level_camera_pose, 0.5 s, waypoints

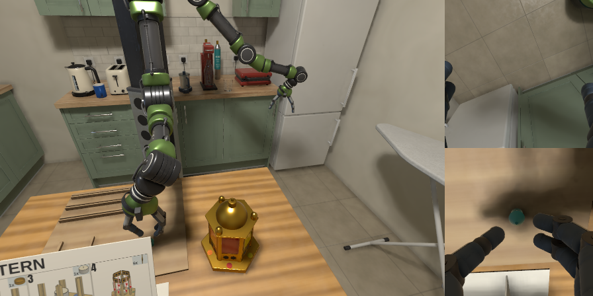R -215 549 393, 0 100 0, 97 0 22, 29, tips 0 -23 146, 12 23 147, -12 22 147. L 395 530 1305, 0 100 0, -95 0 31, 126, tips 0 75 145, 12 -74 147, -12 -74 147. Base. Camera 1484, 1 54 84, 100 -1 0
R446637348500600500597500522029t500500500i500500500m500500500 L599633576500600500405500531126t500500500i500500500m500500500 B500500500

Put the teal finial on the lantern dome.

R445650348500600500598500521029m500501500
